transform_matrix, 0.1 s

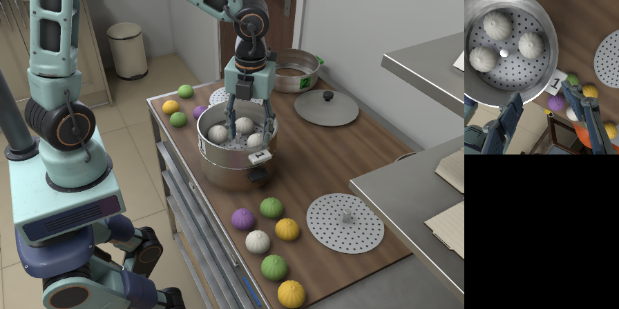R 414 -117 207, 0 0 -100, 71 -70 0, 71. Base. Camera 71 -755 789, 32 68 -67, 90 -43 -1
matrix: 0.702 0.713 0.004 0.414 0.712 -0.702 0.004 -0.117 0.006 0.000 -1.000 0.207; gripper: 0.071
base: 0.000 0.000 0.000

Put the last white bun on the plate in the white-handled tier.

matrix: 0.702 0.712 0.001 0.395 0.712 -0.702 -0.002 -0.166 0.000 0.002 -1.000 0.198
